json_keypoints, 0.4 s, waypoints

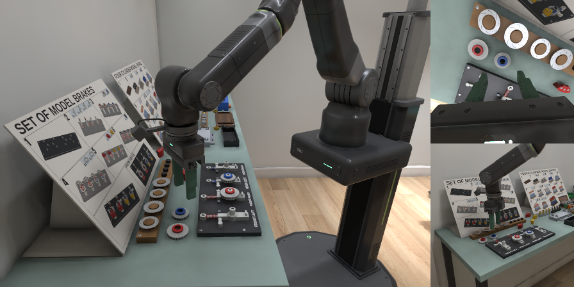R 650 90 75, -1 0 -100, 10 -100 0, 53. Base. Camera 825 612 405, -40 -83 -38, -90 43 0
{"arm": {"points": [650.3, 89.6, 194.5, 646.1, 126.1, 74.5, 653.2, 53.0, 74.5]}, "base": [0.0, 0.0, 0.000]}

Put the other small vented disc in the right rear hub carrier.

{"arm": {"points": [662.6, 89.5, 183.4, 658.9, 126.0, 63.4, 665.9, 52.9, 63.4]}, "base": [0.1, 0.0, 0.000]}
